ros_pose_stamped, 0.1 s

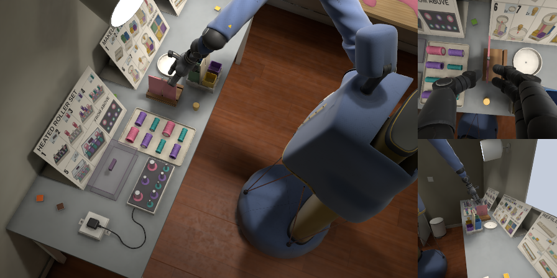R 731 203 204, 37 14 -92, 35 -94 0, 20, tips 0 -22 176, 15 20 178, -15 21 178. Base. Camera 79 1014 1680, 21 -41 -89, -78 -62 10
pose: {position: {x: 0.7306, y: 0.2029, z: 0.2043}, orientation: {x: -0.963, y: -0.174, z: -0.201, w: 0.037}}
gripper: {position: 0.0197}
thumb: {thumb_x: 0.0000, thumb_y: -0.0217, thumb_z: 0.1764}
index: {index_x: 0.0152, index_y: 0.0202, index_z: 0.1777}
middle: {middle_x: -0.0152, middle_y: 0.0208, middle_z: 0.1778}
base: {forward: 0.0000, left: 0.0000, turn_left: 0.000}

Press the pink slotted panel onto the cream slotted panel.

pose: {position: {x: 0.7310, y: 0.2031, z: 0.2029}, orientation: {x: -0.963, y: -0.173, z: -0.202, w: 0.039}}
gripper: {position: 0.0196}
thumb: {thumb_x: 0.0000, thumb_y: -0.0213, thumb_z: 0.1763}
index: {index_x: 0.0152, index_y: 0.0207, index_z: 0.1777}
middle: {middle_x: -0.0152, middle_y: 0.0204, middle_z: 0.1777}
